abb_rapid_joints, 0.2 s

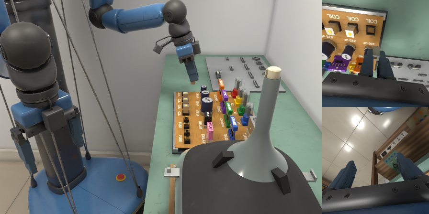R joints 17 -9 121 0 -113 -9, 357 -301 862, 0 0 -100, 14 99 0, 94. L joints -1 -16 120 -8 -88 26, 395 241 832, 27 13 -95, -43 90 0, 15. Torso joints 698. Base. Camera 782 -547 1221, -48 72 -51, 84 55 -2
T_ROB_R: MoveAbsJ [17.3,-8.6,121.0,0.2,-112.6,-9.0], vmax, fine, tool0;
T_ROB_R: g_MoveTo 94.0;
T_ROB_L: MoveAbsJ [-0.9,-15.8,120.1,-7.9,-88.3,25.7], vmax, fine, tool0;
T_ROB_L: g_MoveTo 14.6;
Set_torso [697.9];
Set_base [0.0,0.0,0.0];

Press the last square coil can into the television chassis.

T_ROB_R: MoveAbsJ [17.3,-8.5,121.0,0.2,-112.6,-8.9], vmax, fine, tool0;
T_ROB_L: MoveAbsJ [-7.0,-17.2,119.0,-9.9,-87.8,35.5], vmax, fine, tool0;
T_ROB_L: g_MoveTo 0.0;
Set_base [0.1,0.1,0.0];
